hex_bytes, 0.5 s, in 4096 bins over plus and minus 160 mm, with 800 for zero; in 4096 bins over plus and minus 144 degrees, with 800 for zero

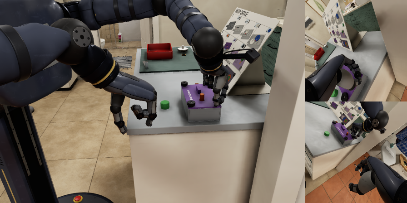R -46 280 449, 0 100 0, 90 0 43, 27, tips 15 17 124, 15 75 125, 6 43 74, -10 41 66, -21 39 59. L 183 336 661, 0 100 0, -46 0 -89, 15, tips 15 -31 124, 24 -61 125, 5 -61 125, -10 -42 56, -22 -42 51. Base. Camera 1286, -2 45 89, 100 4 0

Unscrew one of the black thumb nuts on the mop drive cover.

800800800800800800B908008008008008008008008008008008008008008008007FC7FC7FA8037FDA44AD37F888E80F80777380980578380A8047FF8237F9808825800800800
